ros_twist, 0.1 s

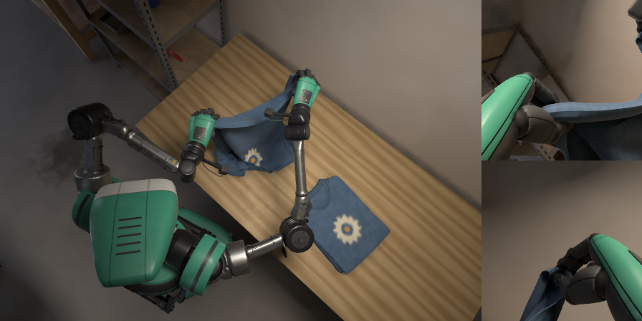R 740 -200 1232, 71 36 -60, 66 -5 75, 0, tips 17 49 120, 21 62 127, 4 57 126, -12 49 122, -28 52 109. L 478 -20 1227, 69 14 -71, -69 -17 -71, 0, tips 17 -39 125, 22 -52 126, 4 -47 125, -12 -47 122, -28 -49 109. Base. Camera 142 -288 2077, 28 14 -95, 46 -89 0

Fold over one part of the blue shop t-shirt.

right_twist: {linear: {x: 0.024, y: 0.105, z: -0.107}, angular: {x: -0.08, y: 0.08, z: 0.17}}
right_gripper: {position: 0.000}
right_thumb: {thumb_x: 0.000, thumb_y: 0.000, thumb_z: 0.000}
right_index: {index_x: 0.000, index_y: 0.000, index_z: 0.000}
right_middle: {middle_x: 0.000, middle_y: 0.000, middle_z: 0.000}
right_ring: {ring_x: 0.000, ring_y: 0.000, ring_z: 0.000}
right_little: {little_x: 0.000, little_y: 0.000, little_z: 0.000}
left_twist: {linear: {x: 0.028, y: 0.102, z: -0.114}, angular: {x: 0.00, y: 0.15, z: 0.20}}
left_gripper: {position: 0.000}
left_thumb: {thumb_x: 0.000, thumb_y: 0.000, thumb_z: 0.000}
left_index: {index_x: 0.000, index_y: 0.000, index_z: 0.000}
left_middle: {middle_x: 0.000, middle_y: 0.000, middle_z: 0.000}
left_ring: {ring_x: 0.000, ring_y: 0.000, ring_z: 0.000}
left_little: {little_x: 0.000, little_y: 0.000, little_z: 0.000}
cmd_vel: {linear: {x: 0.000, y: 0.000}, angular: {z: 0.00}}
